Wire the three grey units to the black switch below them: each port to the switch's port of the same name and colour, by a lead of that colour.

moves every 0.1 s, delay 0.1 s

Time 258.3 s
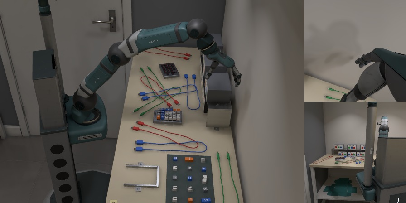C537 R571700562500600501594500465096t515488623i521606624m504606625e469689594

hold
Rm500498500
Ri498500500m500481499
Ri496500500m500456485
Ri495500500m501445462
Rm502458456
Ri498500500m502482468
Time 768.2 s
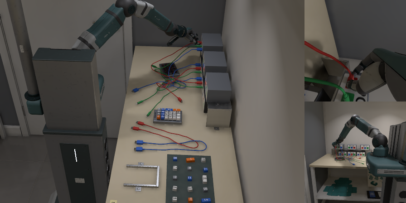C537 R568752739575566497514487598005t515533624i516559626m507545562e472667665

Rt500494500i499508500m500499505
Ri499506500m500498507
Rt501498500i500503500m500497506
Rm499500505
Rt500501500i500499500m499500505
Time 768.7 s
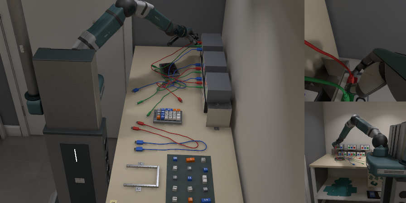C537 R568752739575566497514487598014t515526624i515568626m507543569e472667665

Rm500501504
Rm500500502
Rm500500502
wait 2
R495493500t500499500
R490486501500499500500
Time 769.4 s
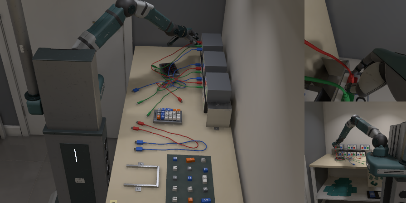C537 R568752739575566497514487598013t515527624i515567626m506543574e472667665

R483479501500498500500
R480476501500498500500
R481478500500498500500
R485483500
R492491500
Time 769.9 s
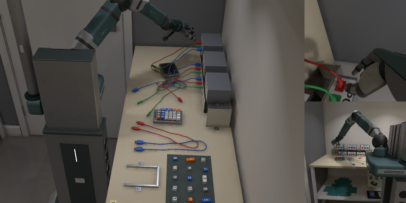C537 R561742739576566500512487598014t515526624i515567626m506543574e465659663

R497497500
R500500500500500500500
hold
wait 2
R493497497501501504500t500503499i500496499m500501500
R484494494503503508500t501508498i501492498m500500498
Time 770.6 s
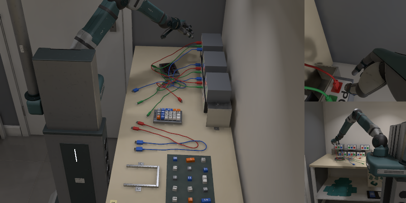C537 R558740739575566500511487599014t515526624i515567626m506543574e464657662

R474489489505505512500t500503499i500497499m500501500
R467489485506508516500t501506499i501494499m500500498
R461493482506510520500t499497501i499504501m500500501
R457499479507511521500
R456508477506512521500
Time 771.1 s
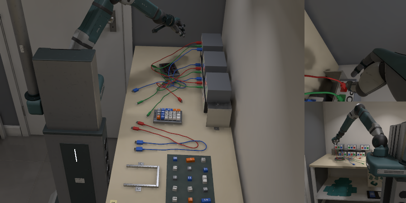C537 R544737734559581499525483595005t516532623i516561624m506544573e456647656

R457516476506513521500t500498501
R459520476505514520500
R459521476505514519500
R459521476504514519500
R460522476503514518500
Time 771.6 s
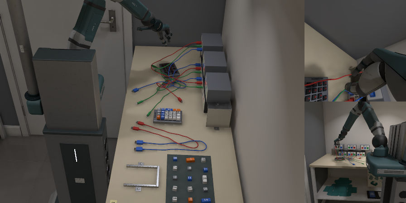C537 R521745722527596500552486584011t515528625i515565625m506543574e447640649

R462526477503514517500
R466530479502513515500
R478535486501509510500
R490539494500504505500
R498535499
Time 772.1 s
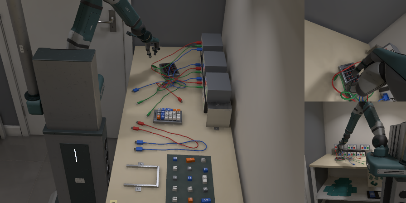C537 R502759711501600502571498570011t515528625i515565625m506543574e445639648

R500525500
R501512500
hold
hold
R500500500
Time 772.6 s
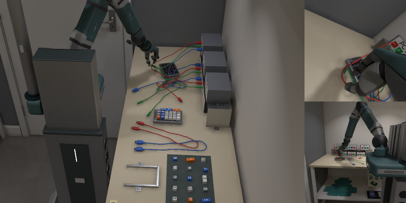C537 R502770711499600501572499569011t515528625i515565625m506543574e450643653

R500502500
R500509500
R500516500
R500522500
R499522500
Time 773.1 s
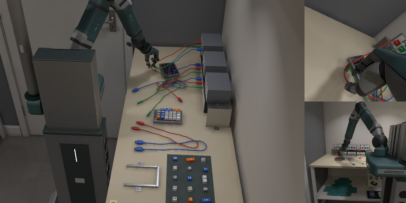C537 R502774711500600501572499569011t515528625i515565625m506543574e452645655

R496517498
R492510495
R489503493
R487499492
R487497492500499500500
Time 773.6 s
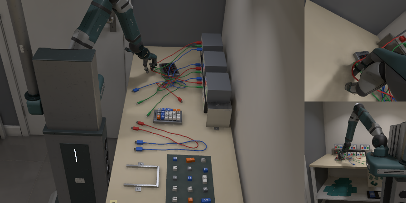C537 R499780709499600502572499570011t515528625i515566625m506543574e455648659

R488497493
R491498495
Ri501494499
Ri502491499
Ri502490499
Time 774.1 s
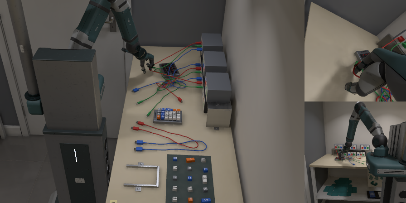C537 R495779706500600502571499570014t515528625i514572626m506543574e453646657

Ri502489499
Ri502488498
R498501501i502487498
R502502503i502487497
R507503506i502487497
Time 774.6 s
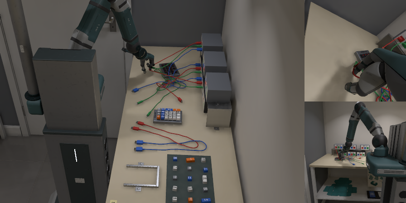C537 R496779707500600502571499570012t515528625i515567626m506543574e453647657

R510503507500500500500i502488497
R511503508500501500500
R512502508i501496499
R511502507i501500500
R508501504i499505501
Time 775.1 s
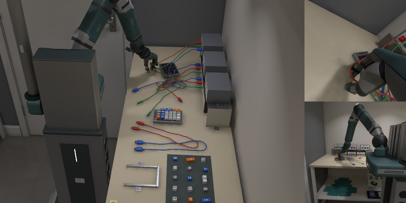C537 R501780710499600502572499569007t515528625i517557623m506543574e455649659

Ri499508502
hold
Ri499504501
R500498500i499502500
R499490500
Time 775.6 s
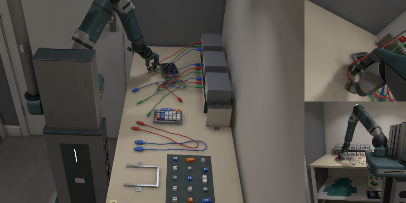C537 R502781711500600502572499569010t515528625i516564625m506543574e456650659

R497480499
R494468495
R492462492
R492465492
R493474494
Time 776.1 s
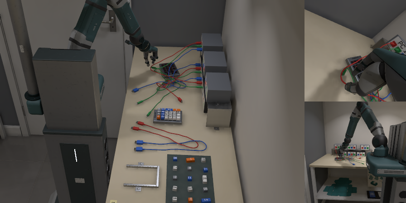C537 R500767709500600502572499569011t515528625i515565625m506543574e449642652

R496486497
hold
hold
hold
R503508501499499499500
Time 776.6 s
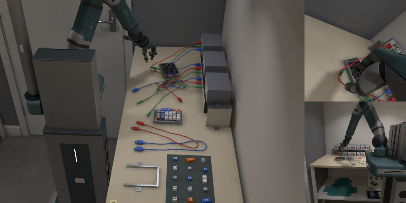C537 R499762707500600502572499569011t515528625i515565625m506543574e444638647

R507516502498498499500
R510523503498497498500
R511526503498497497500
R508526502498497498500
R505523501
